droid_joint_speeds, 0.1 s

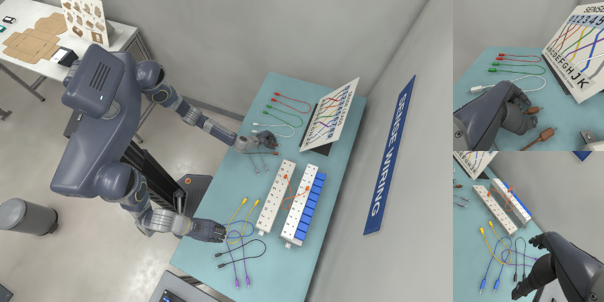R joints 99 15 -68 142 31 -109 -6, 320 -282 234, 0 0 -100, 100 0 0, 96, tips 15 -12 123, 21 106 124, 4 106 125, -13 107 122, -28 104 102. L joints 32 18 -63 72 -37 -65 137, 571 215 14, 64 -11 -76, -18 -98 0, 14, tips 16 -27 124, 15 -68 126, 6 -44 74, -10 -40 66, -22 -39 59. Torso joints 737. Base. Camera 522 -411 1222, -15 42 -89, 99 11 -12

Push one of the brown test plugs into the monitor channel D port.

[0.00, 0.00, 0.00, 0.00, 0.00, 0.00, 0.00, 0.00, 0.000, 0.000, 0.000, 0.000, 0.000, 0.000, 0.000, 0.000, 0.000, 0.000, 0.000, 0.000, 0.000, 0.000, 0.000, 0.00, 0.00, 0.00, 0.00, 0.00, 0.00, 0.00, 0.91, -0.002, -0.020, 0.000, 0.002, 0.029, -0.005, 0.000, 0.000, 0.000, 0.000, 0.000, 0.000, 0.000, 0.000, 0.000, 0.000, 0.000, 0.000, 0.00]
